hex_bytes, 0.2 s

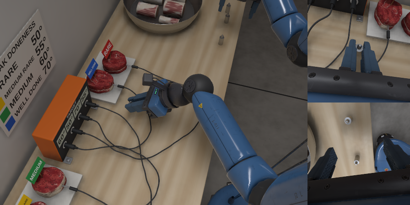R 286 747 940, -5 99 10, 96 8 -26, 94. L -56 788 569, -76 61 23, 29 0 96, 15. Base. Camera 848, 1 81 59, 100 -1 0

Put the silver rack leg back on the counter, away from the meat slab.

8008008008008008000006F2666685800800800FFF800800800
